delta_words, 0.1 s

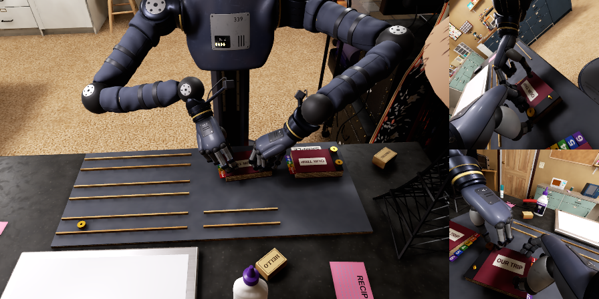R -5 675 693, 43 90 -3, 8 -6 -100, 47, tips 15 16 124, 24 78 125, 6 78 125, -10 40 66, -21 39 59. L 94 679 671, 0 100 0, 100 0 2, 22, tips 15 -29 124, 23 -66 125, 7 -65 125, -10 -40 66, -21 -39 60. Base. Camera 1491, -2 68 74, 100 4 0

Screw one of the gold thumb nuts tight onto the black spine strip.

R left 1 down 2 away 2 tipnear 1 ccw 3 close 1t500501500i500500500m500500500r500500500l501500500 L right 1 up 1 away 8 ccw 2 open 1t500500500i500500500m500500500r500500500l500500500 B500500500
